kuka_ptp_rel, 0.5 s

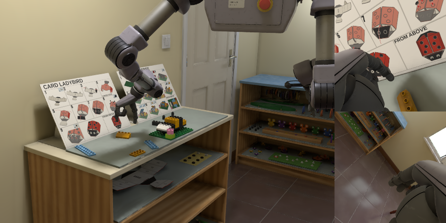R joints -19 6 125 158 68 -166, 376 -258 972, 3 -31 -95, 96 -24 11, 96, tips 15 -12 123, 26 105 124, 5 106 125, -16 106 122, -40 102 103. L joints -41 36 103 -5 -76 121, 164 555 890, 0 0 -100, 14 -99 0, 48, tips 15 -4 124, 24 -90 126, 5 -43 74, -11 -40 66, -27 -38 59. Torso joints 635. Base. Camera -1306 -174 1361, 91 33 -25, 34 -94 1

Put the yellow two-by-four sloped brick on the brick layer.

R: PTP_REL {A1 -0.08, A2 -0.38, A3 -0.03, A4 -0.19, A5 -0.17, A6 -0.15}
L: PTP_REL {A1 3.62, A2 -3.29, A3 -8.08, A4 -1.77, A5 3.88, A6 0.21}
L: GRIP(49.3)
L: SET_thumb({thumb_x -0.2, thumb_y 1.0, thumb_z 0.4})
